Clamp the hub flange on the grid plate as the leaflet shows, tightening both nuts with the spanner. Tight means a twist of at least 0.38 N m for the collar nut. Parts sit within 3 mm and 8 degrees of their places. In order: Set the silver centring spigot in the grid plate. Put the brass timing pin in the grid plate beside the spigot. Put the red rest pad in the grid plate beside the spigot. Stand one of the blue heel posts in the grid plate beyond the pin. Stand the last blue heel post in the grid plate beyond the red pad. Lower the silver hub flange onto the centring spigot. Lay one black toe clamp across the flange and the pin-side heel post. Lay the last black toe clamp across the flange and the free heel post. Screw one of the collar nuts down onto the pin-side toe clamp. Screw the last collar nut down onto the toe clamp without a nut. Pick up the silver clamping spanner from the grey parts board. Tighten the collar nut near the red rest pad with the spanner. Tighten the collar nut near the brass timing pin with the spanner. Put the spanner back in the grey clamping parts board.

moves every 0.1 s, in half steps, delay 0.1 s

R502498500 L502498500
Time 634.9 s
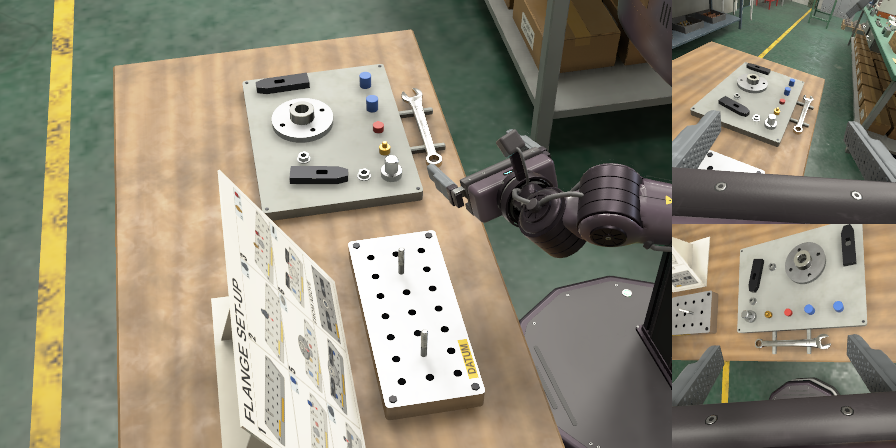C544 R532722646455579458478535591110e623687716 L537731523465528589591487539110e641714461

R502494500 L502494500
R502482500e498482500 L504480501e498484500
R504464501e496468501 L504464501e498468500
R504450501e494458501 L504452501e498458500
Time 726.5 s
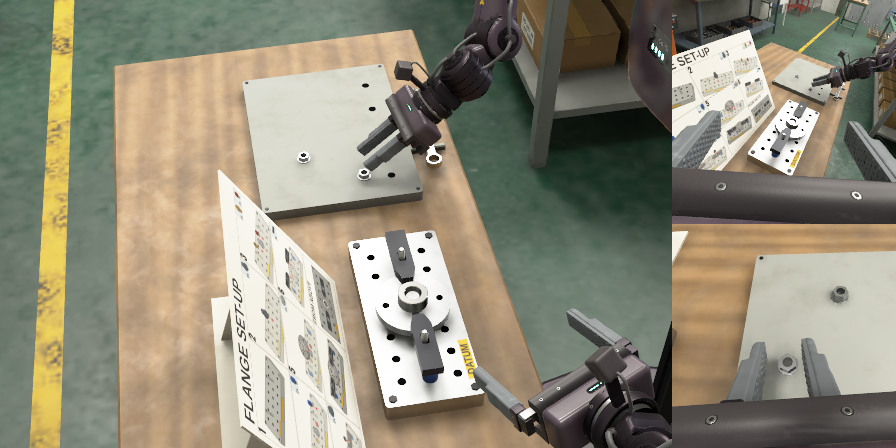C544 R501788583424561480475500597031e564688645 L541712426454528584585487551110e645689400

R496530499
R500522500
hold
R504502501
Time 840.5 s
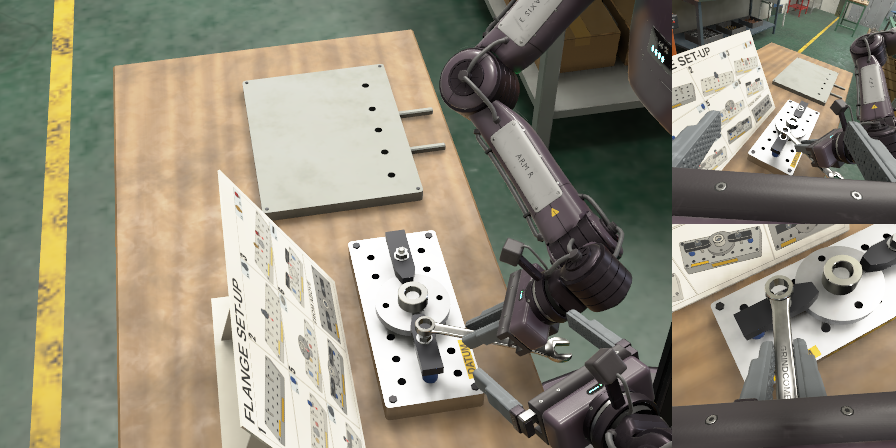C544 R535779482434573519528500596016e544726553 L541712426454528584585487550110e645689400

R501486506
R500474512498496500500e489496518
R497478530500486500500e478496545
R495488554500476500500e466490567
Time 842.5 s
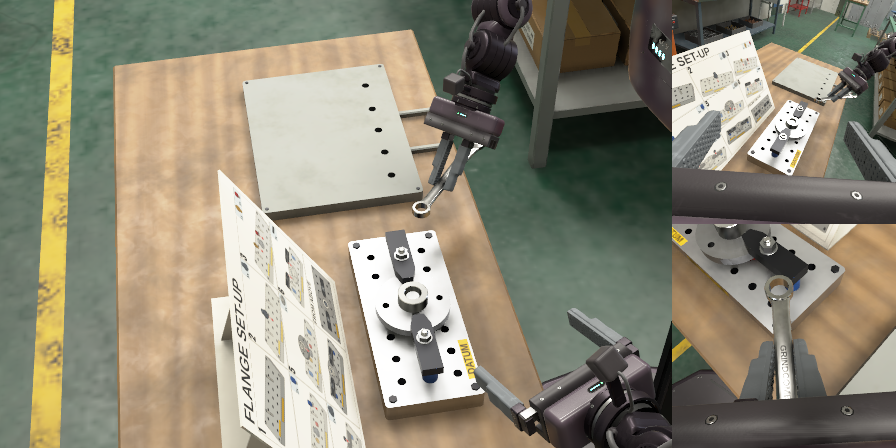C544 R531780563468573440412500547016e578675651 L541712426454528584585487551110e645689400

R495516603500452500500e522478504
R497520603500454498500
R497520603500454498500
R497520603500454500500
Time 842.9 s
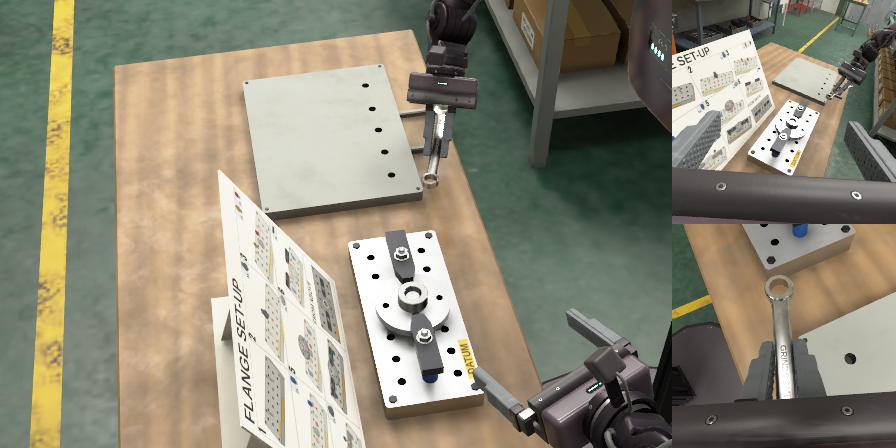C544 R531784585492573432401500513016e580671652 L541712426454528584585487551110e645689400

R496526597500458500500
R496536586500470500500
R496542572500480500500
R497536552502490500500
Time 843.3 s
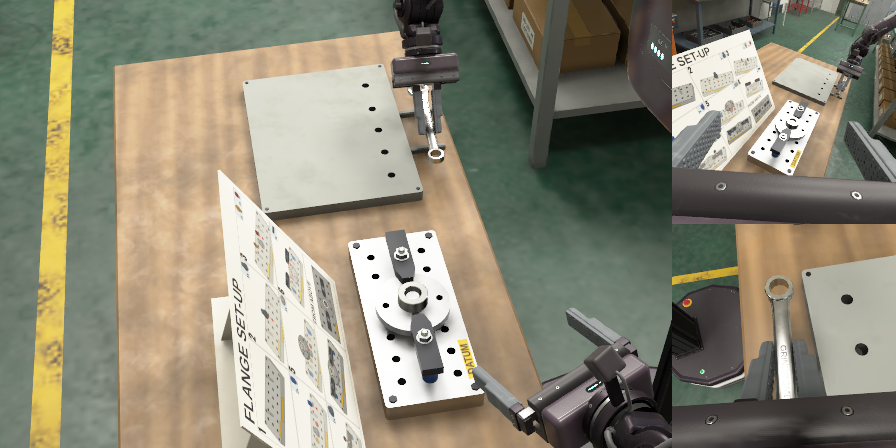C544 R530791605508572432401500489016e571675649 L541712426454528584585487551110e645689400

R499526532
R502512514
R502502502
hold
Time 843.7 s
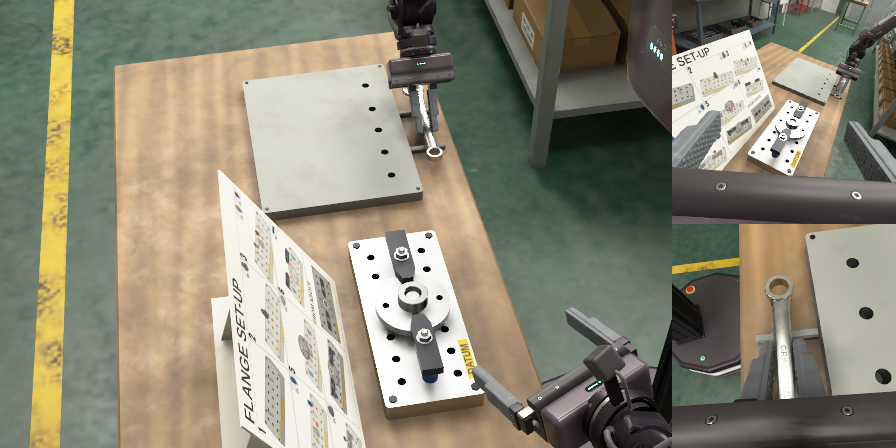C544 R530795609509573432401501488016e569677648 L541712426454528584585487551110e645689400

hold
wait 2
R502498498
R503498496
hold
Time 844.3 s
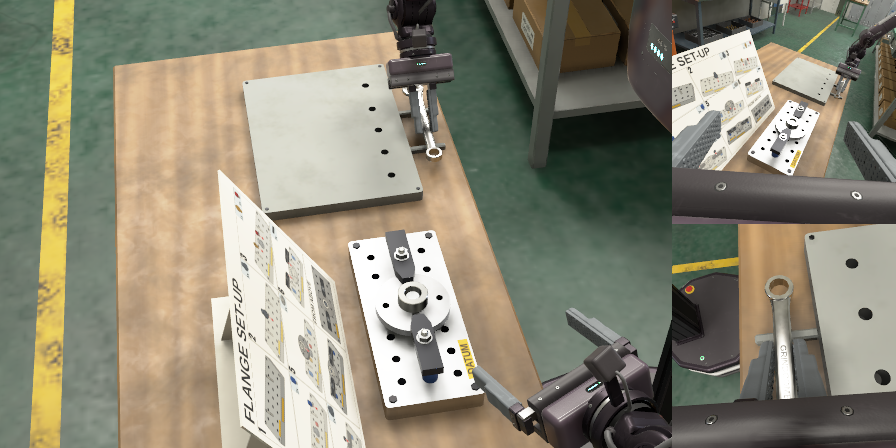C544 R530795609509573432401501488016e568677648 L541712426454528584585487551110e645689400

hold
R502506500500498502500
R502514500
R502516500502500500500
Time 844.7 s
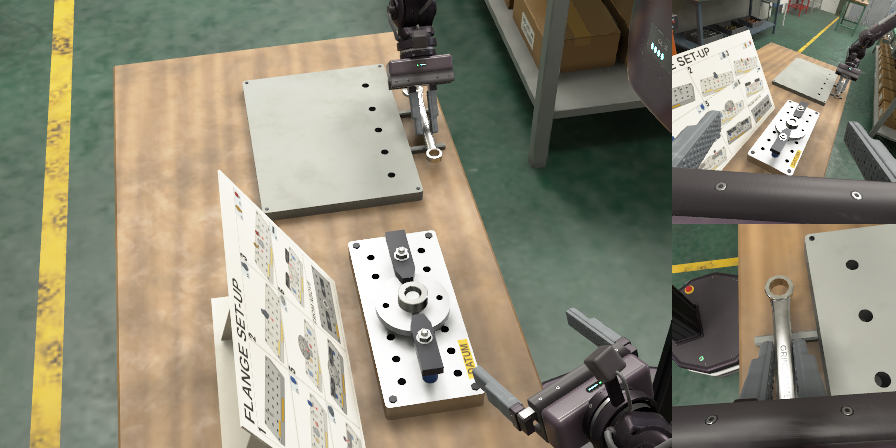C544 R530796608509573432401500487016e568677648 L541712426454528584585487551110e645689400

R502512502
R502506502
R502500500
hold
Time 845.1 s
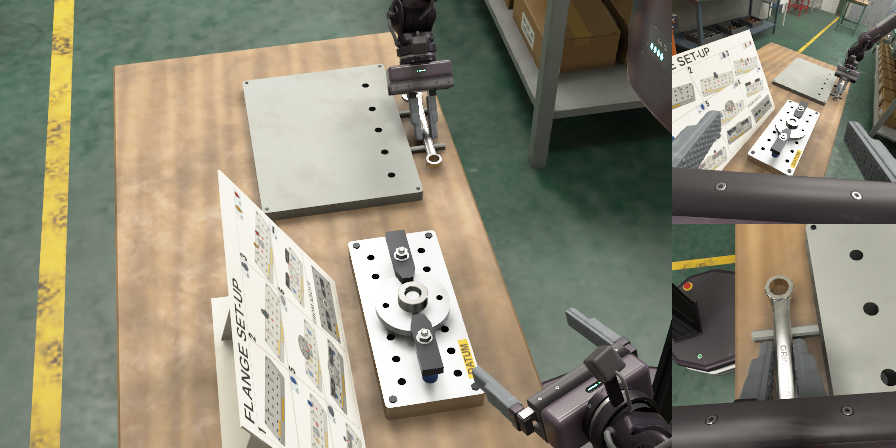C544 R530798609509573433401500487016e566678647 L541712426454528584585487551110e645689400

hold
R502500498500500500513
hold
R502500500
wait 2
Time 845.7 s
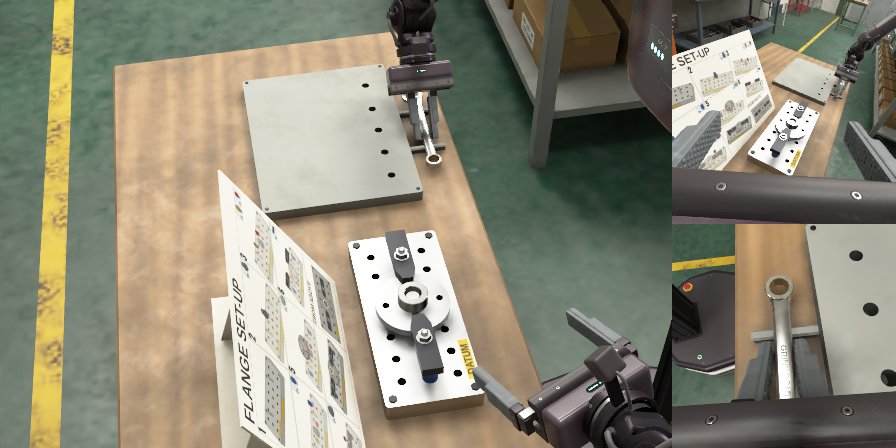C544 R530799609509573433401500487029e566679647 L541712426454528584585487551110e645689400

hold
R502490500
R502476500
R504458501
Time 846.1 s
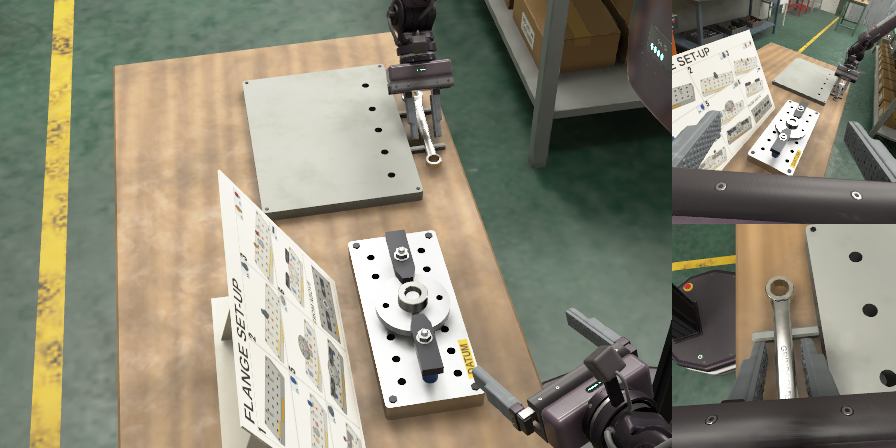C544 R530796609509573433401500487029e568677648 L541712426454528584585487551110e645689400

R506438501
R518426503500500500531e556468517
R536426504e566468515
R550430506e563460509
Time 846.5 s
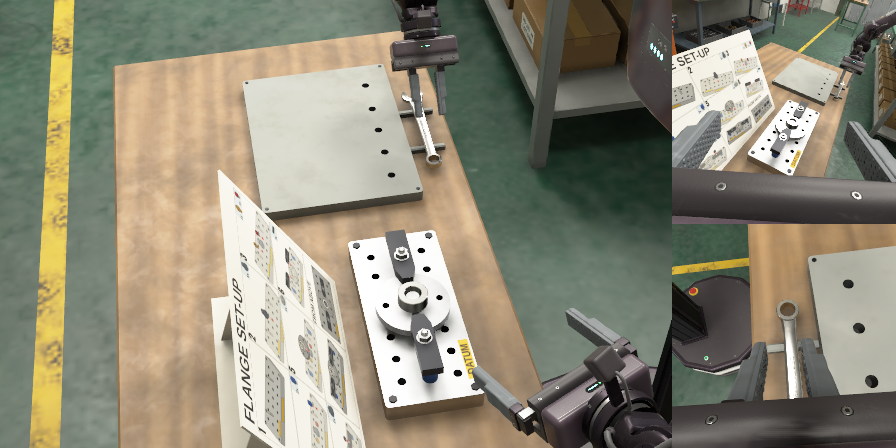C544 R534782609508574433401500487029e580670651 L541712426454528584585487550110e645689400

R557432510e559446502
R551442509e543446495
R536460506e527460494
R520478501
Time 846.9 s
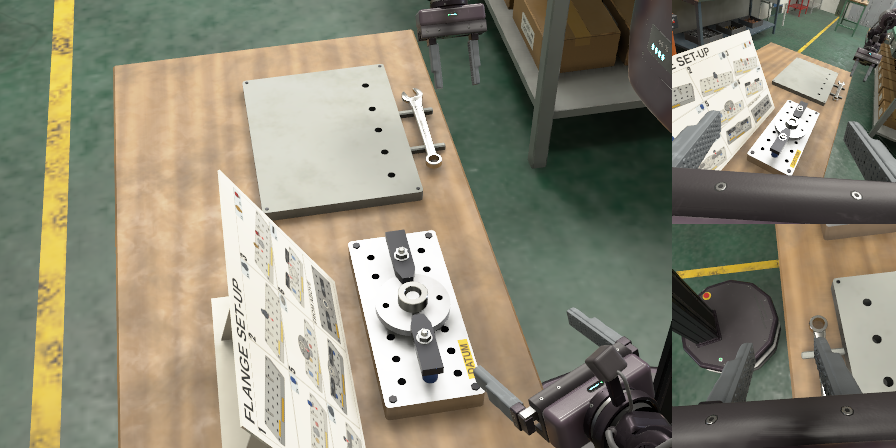C544 R544770611508574433401500487060e591659651 L541712426454528584585487551110e645690400

R508490499
hold
R502500502
hold
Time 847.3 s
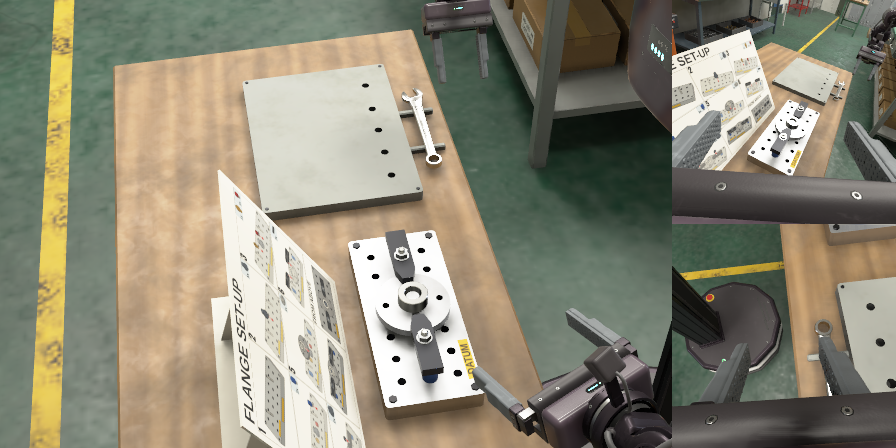C544 R545768611509574433401500487060e592658651 L541712426454528584585487551110e645690400

hold
hold
hold
hold
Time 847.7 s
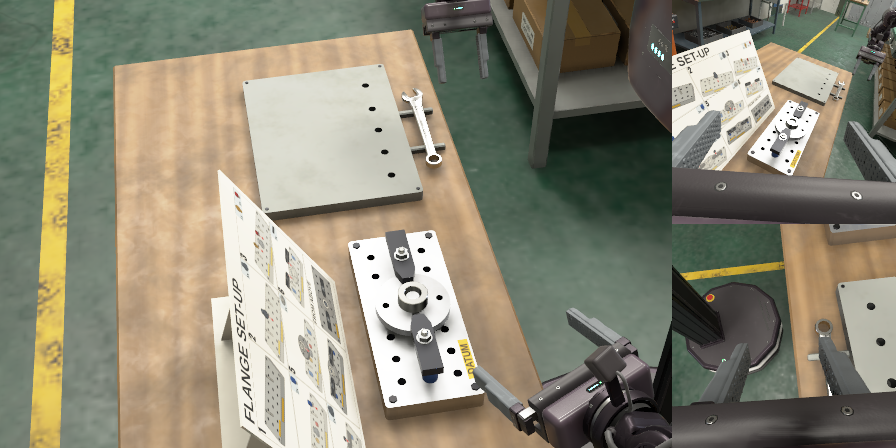C544 R545769611509574433401500487060e592658651 L541712426454528584585487551110e645690400

hold
hold
hold
hold
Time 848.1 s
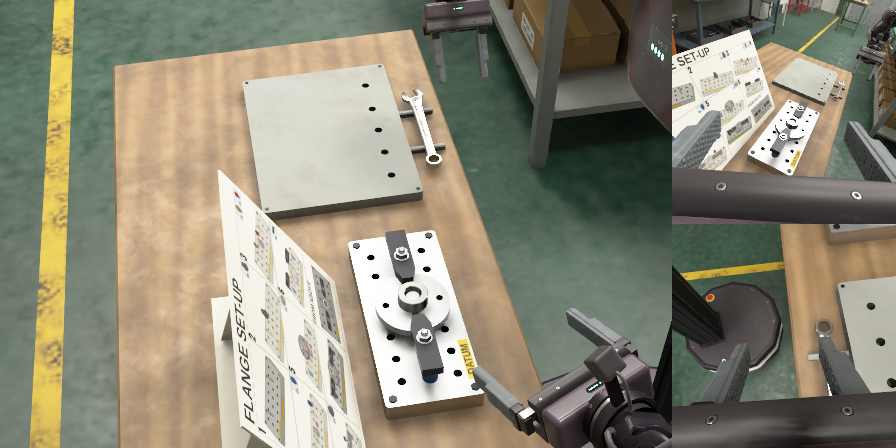C544 R545769611509574433401500487060e592658651 L541712426454528584585487551110e645690400

done
